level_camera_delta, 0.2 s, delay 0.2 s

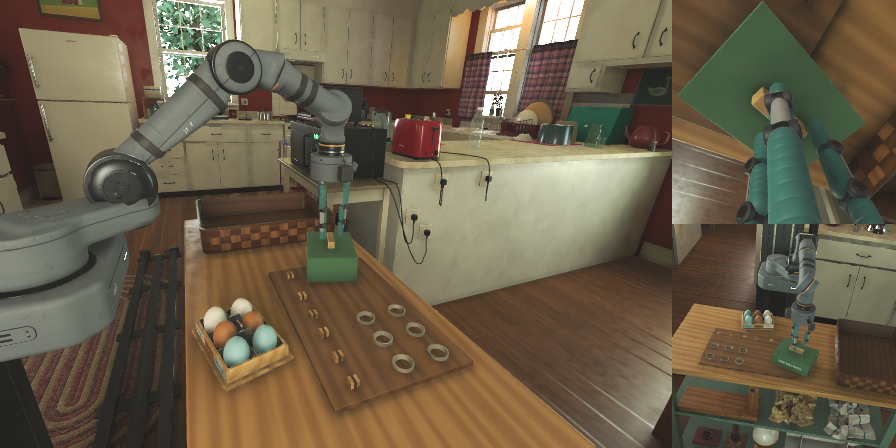R -8 319 808, -1 100 0, -100 -1 -8, 46. Base. Camera 434, 1 35 94, 100 -4 0

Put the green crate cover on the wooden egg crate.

R501521502500500500497
